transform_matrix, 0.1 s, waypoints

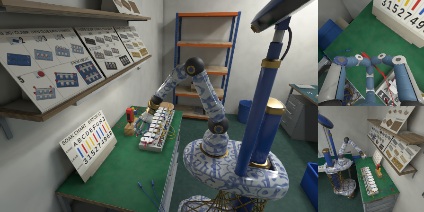R 523 27 222, 37 48 -79, 28 -87 -40, 2, tips 0 -9 129, 9 2 133, -9 2 133. Base. Camera 169 837 837, 23 -87 -43, -97 -26 0
matrix: 0.886 0.281 0.370 0.523 0.076 -0.873 0.481 0.027 0.458 -0.398 -0.795 0.222; gripper: 0.002; thumb: 0.000 -0.009 0.129; index: 0.009 0.002 0.133; middle: -0.009 0.002 0.133
base: 0.000 0.000 0.000

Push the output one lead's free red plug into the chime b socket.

matrix: 0.731 0.559 0.392 0.476 0.335 -0.794 0.507 0.000 0.595 -0.239 -0.767 0.240; gripper: 0.000; thumb: 0.000 -0.008 0.128; index: -0.002 -0.001 0.125; middle: 0.001 -0.001 0.125
